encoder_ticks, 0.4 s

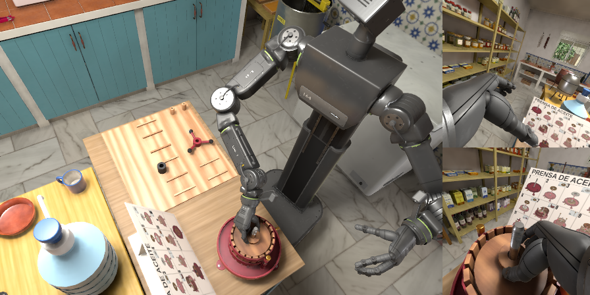R joints 60 14 -92 82 24 -42 101, 537 116 952, -3 53 -85, 100 5 -1, 29, tips 11 10 104, 12 65 105, 5 38 52, -9 36 47, -18 35 42. L joints -1 52 32 125 71 -61 64, 486 345 1277, 49 -73 -49, -86 -49 -12, 81, tips 13 10 103, 18 -89 104, 3 -89 105, -11 -90 102, -24 -88 86. Torso joints 867. Base. Camera 907 260 1960, -44 -39 -81, -73 68 6
2729,2204,1001,2983,2322,1569,3192,29,11,10,104,12,65,105,5,38,52,-9,36,47,-18,35,42,2037,2645,2407,3474,2851,1354,2780,81,13,10,103,18,-89,104,3,-89,105,-11,-90,102,-24,-88,86,867,0,0,2048

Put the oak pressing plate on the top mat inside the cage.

2715,2198,1001,2964,2309,1582,3192,13,13,33,100,15,44,100,5,38,52,-9,36,47,-18,35,42,2037,2645,2407,3474,2851,1353,2780,81,13,10,103,18,-89,104,3,-89,105,-11,-90,102,-24,-88,86,867,0,0,2048
